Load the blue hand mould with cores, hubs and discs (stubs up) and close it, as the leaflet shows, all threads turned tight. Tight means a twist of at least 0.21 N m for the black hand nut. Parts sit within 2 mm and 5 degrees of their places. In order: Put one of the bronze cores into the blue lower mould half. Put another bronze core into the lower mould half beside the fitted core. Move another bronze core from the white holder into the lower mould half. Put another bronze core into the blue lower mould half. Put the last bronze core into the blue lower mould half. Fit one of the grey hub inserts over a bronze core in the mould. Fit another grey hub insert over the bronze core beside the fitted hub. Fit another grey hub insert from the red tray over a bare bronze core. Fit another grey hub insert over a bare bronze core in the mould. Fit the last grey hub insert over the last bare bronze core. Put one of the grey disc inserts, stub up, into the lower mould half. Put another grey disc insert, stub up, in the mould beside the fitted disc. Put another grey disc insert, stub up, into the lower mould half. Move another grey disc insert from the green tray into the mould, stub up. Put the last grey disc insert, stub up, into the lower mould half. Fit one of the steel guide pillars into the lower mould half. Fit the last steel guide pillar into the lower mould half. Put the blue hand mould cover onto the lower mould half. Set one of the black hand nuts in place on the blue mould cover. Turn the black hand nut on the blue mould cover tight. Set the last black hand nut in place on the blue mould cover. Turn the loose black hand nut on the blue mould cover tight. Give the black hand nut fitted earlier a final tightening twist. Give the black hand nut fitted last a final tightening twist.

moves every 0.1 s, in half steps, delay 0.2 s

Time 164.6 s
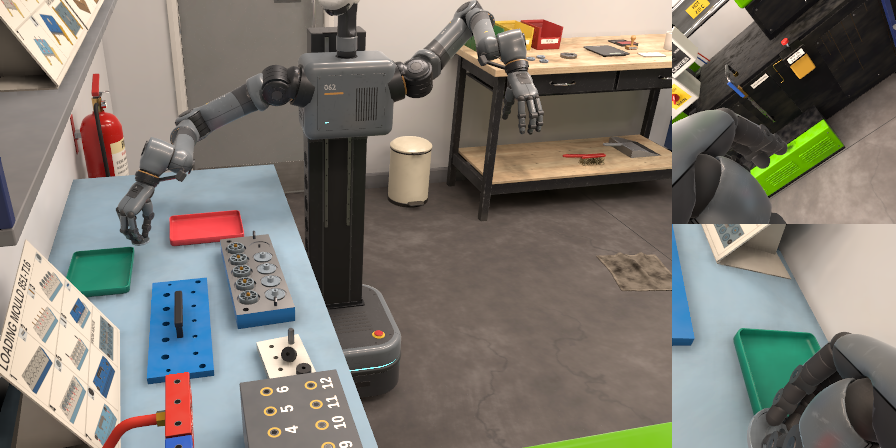C527 R380710636501600503445503417006t517534624i524556624m506558625r487540561e394671745 L632648694500600500472500596096t517513622i529394623m506393625r482393621e615599807

R606500502502488499500e504508489
R606500505502490499500e506508485
R605500506500490500500r500501499e507508484
R606502510500488500500e507508481
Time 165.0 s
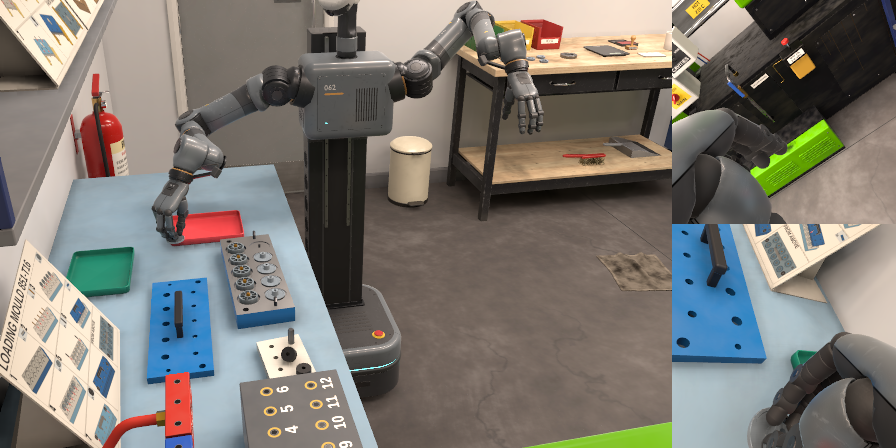C527 R403709635500600503452503413006t517534624i524556624m506558625r487541558e394672743 L632648694500600500472500596096t517513622i529394623m506393625r482393621e615599807

R605500513502488499500e508510478
R604500515502488499500e510510471
R604500517502488499500r500501499e511512470
R600502520500490500500e514514467
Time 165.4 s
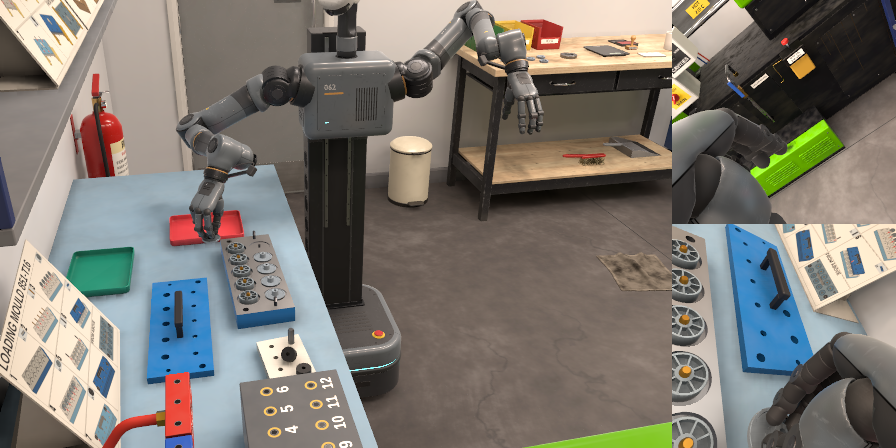C527 R427709638500600503459503409006t517534624i524556624m506558625r487542557e396674739 L632648694500600500472500596096t517513622i529394623m506393625r482393621e615599807

R592508519500490500500e517516470
R578514518502490499500e518516475
R549522511e512514487
R518526503
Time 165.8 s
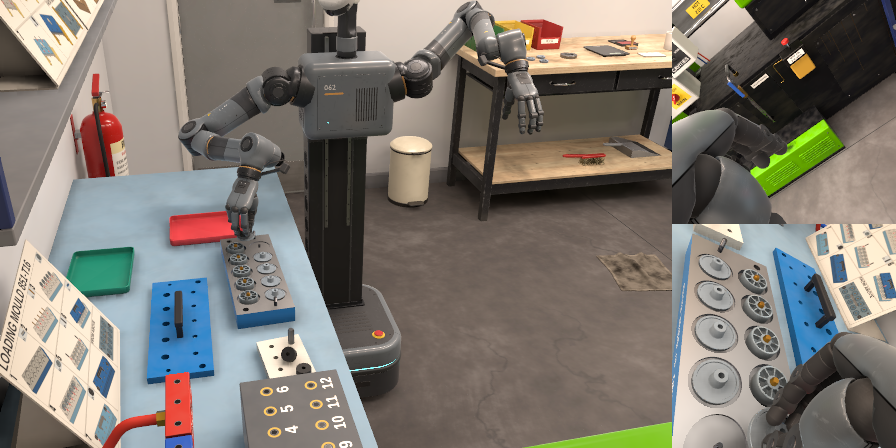C527 R449709642499600503467503406006t517534624i524556624m506558625r486543556e399677732 L632648694500600500472500596096t517513622i529394623m506393625r482393621e615599807

R503516500t499509498i500498500
Rt498507498i500499500m500494497
R500500500
Rr500500501
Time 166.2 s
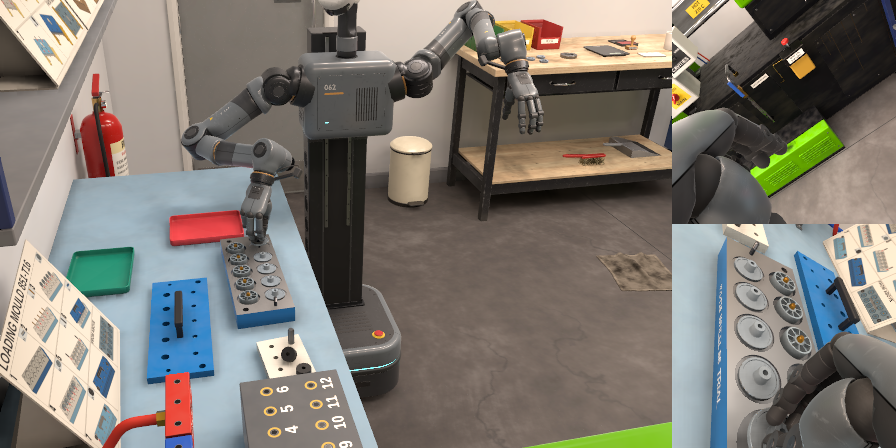C527 R455714643500600504469503405006t517534624i524556624m506558625r486543556e401679730 L632648694500600500472500596096t517513622i529394623m506393625r482393621e615599807

Rt500508498m500493497
R499504498497500500500
R499508498
R498510501
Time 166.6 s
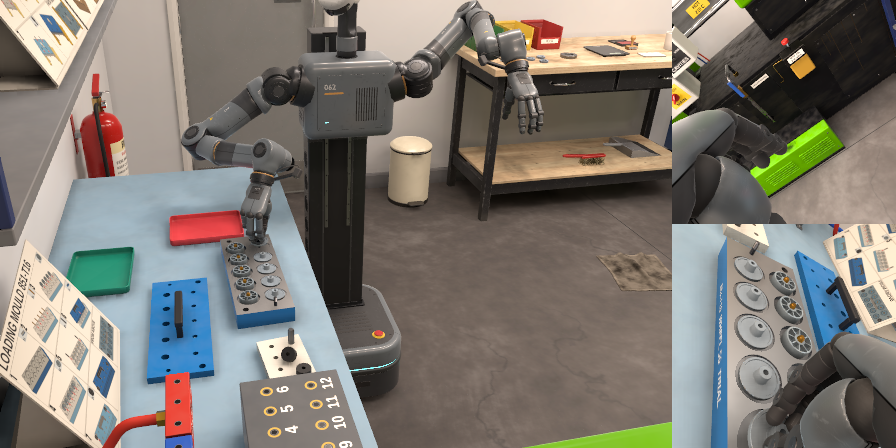C527 R455714643500600504469504405007t516534624i524556624m506559625r486543557e401679730 L632648694500600500472500596096t517513622i529394623m506393625r482393621e615599807

R500510500
R500510500
R500508500
R500510500
